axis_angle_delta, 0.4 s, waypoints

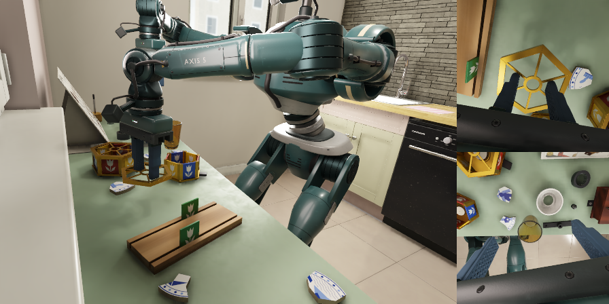R 354 -315 233, 0 0 -100, 0 -100 0, 110. L 539 17 91, 1 0 -100, 18 -98 0, 40. Base. Camera 784 520 339, -65 -68 -34, -74 67 8

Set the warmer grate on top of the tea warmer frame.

right position: 0.0 0.0 0.0
left position: -10.0 -6.3 -0.6; rotation: 0.00 0.05 -1.00 13.5; gripper: 3.8
base: 0.0 0.0 0.0
